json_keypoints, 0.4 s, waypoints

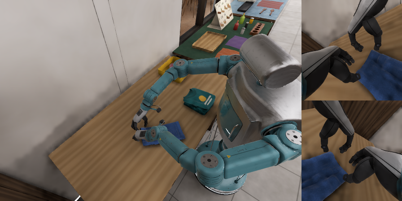R 647 -59 867, -4 14 -99, 88 48 4, 42, tips 15 18 124, 21 75 125, 4 75 125. L 635 27 865, 0 -14 -99, -96 26 -4, 41, tips 15 -19 124, 21 -75 126, 4 -76 126. Base. Camera 548 473 1719, 3 -66 -75, -100 4 -7
{"right": {"points": [651.6, -76.0, 985.3, 619.9, -73.8, 865.5, 674.2, -44.0, 867.7], "thumb": [14.9, 18.3, 124.4], "index": [21.2, 75.3, 125.3], "middle": [4.4, 75.1, 125.0]}, "left": {"points": [635.4, 43.9, 983.5, 605.7, 35.3, 863.6, 664.9, 19.2, 865.8], "thumb": [15.1, -18.7, 124.3], "index": [21.0, -74.6, 125.7], "middle": [4.2, -75.6, 125.6]}, "base": [0.0, 0.0, 0.000]}

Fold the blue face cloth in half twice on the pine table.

{"right": {"points": [652.5, -72.2, 942.5, 621.4, -70.4, 822.5, 676.1, -40.3, 825.0], "thumb": [15.1, 17.8, 124.3], "index": [21.0, 75.8, 125.3], "middle": [4.3, 75.0, 125.0]}, "left": {"points": [637.5, 38.8, 940.2, 607.7, 30.2, 820.3, 667.1, 14.2, 822.5], "thumb": [15.2, -18.5, 124.3], "index": [21.0, -74.7, 125.7], "middle": [4.3, -75.6, 125.6]}}
